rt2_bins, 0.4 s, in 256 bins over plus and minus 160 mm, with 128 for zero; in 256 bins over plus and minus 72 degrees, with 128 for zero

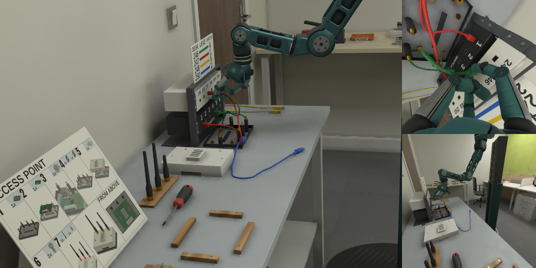R 520 300 955, 57 27 -77, 68 37 63, 23, tips 0 30 106, 12 7 150, -14 8 151. Base. Camera -857 1804 1556, 66 -67 -34, -73 -68 -8

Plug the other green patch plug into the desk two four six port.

0 140 134 128 131 128 125 241 128 128 128 128 128 128 128 128 128 128 128 128
